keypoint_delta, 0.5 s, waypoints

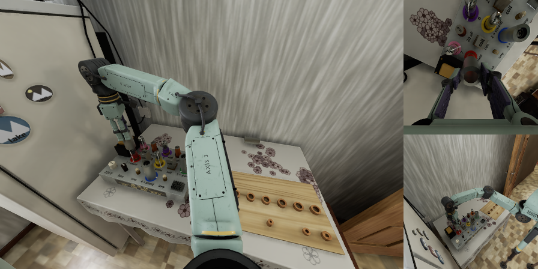R -329 349 458, 0 100 0, 24 0 -97, 41. Base. Head 20 38. Camera 565, 0 62 79, 100 0 0

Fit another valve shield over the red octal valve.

R500550500503499491498499509 B500500500
